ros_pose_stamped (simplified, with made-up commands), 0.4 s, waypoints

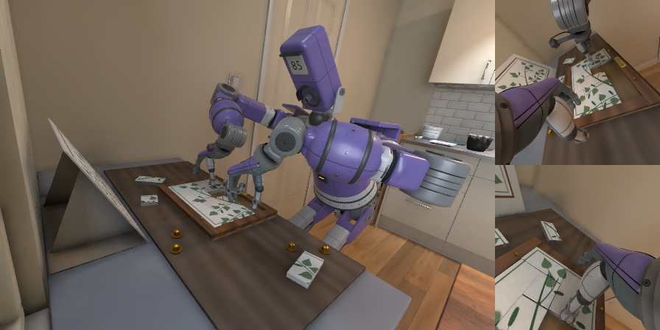R 503 -160 63, 2 -10 -100, 18 -98 10, 96, tips 15 -11 123, 23 102 126, 6 105 125, -10 41 61. L 520 137 110, 0 0 -100, -36 93 0, 53, tips 15 -13 125, 24 -81 125, 6 -81 125, -10 -40 66. Base. Camera 838 597 383, -54 -79 -30, -84 54 11
right_pose: {position: {x: 0.5026, y: -0.1597, z: 0.0633}, orientation: {x: 0.995, y: 0.090, z: 0.008, w: 0.049}}
right_gripper: {position: 0.0960}
right_thumb: {thumb_x: 0.0151, thumb_y: -0.0114, thumb_z: 0.1233}
right_index: {index_x: 0.0232, index_y: 0.1018, index_z: 0.1256}
right_middle: {middle_x: 0.0061, middle_y: 0.1053, middle_z: 0.1254}
right_ring: {ring_x: -0.0100, ring_y: 0.0409, ring_z: 0.0607}
left_pose: {position: {x: 0.5202, y: 0.1374, z: 0.1105}, orientation: {x: 0.186, y: -0.983, z: 0.000, w: 0.000}}
left_gripper: {position: 0.0530}
left_thumb: {thumb_x: 0.0151, thumb_y: -0.0127, thumb_z: 0.1245}
left_index: {index_x: 0.0235, index_y: -0.0808, index_z: 0.1251}
left_middle: {middle_x: 0.0064, middle_y: -0.0806, middle_z: 0.1252}
left_ring: {ring_x: -0.0099, ring_y: -0.0398, ring_z: 0.0657}
base: {forward: 0.0000, left: 0.0000, turn_left: 0.000}

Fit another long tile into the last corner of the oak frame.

right_pose: {position: {x: 0.5839, y: -0.2251, z: 0.0844}, orientation: {x: 0.954, y: 0.300, z: 0.000, w: 0.024}}
right_thumb: {thumb_x: 0.0151, thumb_y: -0.0112, thumb_z: 0.1236}
right_index: {index_x: 0.0234, index_y: 0.1041, index_z: 0.1252}
right_middle: {middle_x: 0.0061, middle_y: 0.1055, middle_z: 0.1254}
right_ring: {ring_x: -0.0099, ring_y: 0.0404, ring_z: 0.0657}
left_pose: {position: {x: 0.5202, y: 0.1371, z: 0.1102}, orientation: {x: 0.186, y: -0.983, z: 0.000, w: 0.000}}
left_gripper: {position: 0.0531}
left_thumb: {thumb_x: 0.0153, thumb_y: -0.0129, thumb_z: 0.1245}
left_index: {index_x: 0.0235, index_y: -0.0801, index_z: 0.1251}
left_ring: {ring_x: -0.0099, ring_y: -0.0398, ring_z: 0.0658}
base: {forward: -0.0002, left: 0.0001, turn_left: 0.000}
